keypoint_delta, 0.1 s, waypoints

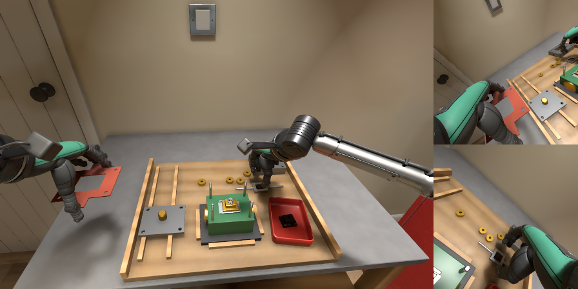R 125 407 437, -1 100 0, -18 0 98, 48, tips 14 15 124, 24 78 125, 7 78 125, -10 41 66, -22 39 60. L -235 307 295, 20 98 10, -3 11 -99, 96, tips 15 16 121, 21 -100 126, 5 -114 123, -11 -113 119, -28 -100 105. Base. Camera 485, 1 57 82, 100 -1 0

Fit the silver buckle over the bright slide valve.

R507513508495501499510501501t500500500i500500500m500500500l500500500 L502499500496500505497502496t497491502i500503501m501511503r501509503l500500500 B500500500
